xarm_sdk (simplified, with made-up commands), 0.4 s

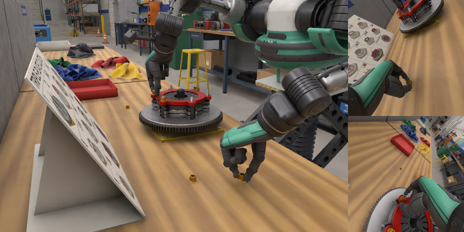R 518 -41 118, -1 1 -100, -1 -100 -1, 12, tips 15 27 124, 15 66 126, 6 44 74, -10 40 66, -22 39 60. L 468 365 27, 0 -1 -100, -52 86 -1, 1, tips 16 -35 124, 17 -58 125, 7 -45 63, -10 -43 56, -22 -42 51. Base. Camera 796 820 342, -35 -88 -32, -93 37 -1
right.set_servo_cartesian([517.9, -41.0, 118.0, -179.4, 0.7, -0.4])
right.set_gripper_position(110)
right.move_thumb(15.1, 27.3, 124.4)
right.move_index(15.3, 65.8, 125.7)
right.move_middle(6.2, 43.5, 74.2)
right.move_ring(-10.1, 40.1, 66.5)
right.move_little(-21.6, 38.9, 59.9)
left.set_servo_cartesian([467.6, 364.7, 26.6, -179.6, -0.2, -148.8])
left.set_gripper_position(10)
left.move_thumb(16.1, -35.1, 124.1)
left.move_index(16.7, -57.8, 125.1)
left.move_middle(6.6, -44.7, 62.7)
left.move_ring(-10.4, -42.8, 56.2)
left.move_little(-22.0, -41.6, 51.2)
base.move(0.0, 0.0, 0.0)

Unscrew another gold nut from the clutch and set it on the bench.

right.set_servo_cartesian([516.5, -42.2, 118.7, -179.4, 0.7, 0.3])
right.set_gripper_position(0)
right.move_thumb(15.2, 35.6, 124.5)
right.move_index(16.4, 54.2, 125.9)
right.move_middle(5.9, 42.9, 73.4)
right.move_ring(-10.2, 40.0, 66.6)
right.move_little(-21.2, 38.9, 60.2)
left.set_servo_cartesian([467.5, 364.6, 17.2, -179.6, -0.3, -148.8])
left.set_gripper_position(0)
left.move_thumb(17.7, -48.9, 119.3)
left.move_index(18.5, -44.4, 120.1)
left.move_middle(6.6, -44.8, 63.5)
left.move_ring(-10.6, -43.0, 56.1)
left.move_little(-21.6, -41.7, 51.2)
base.move(0.1, 0.0, 0.0)
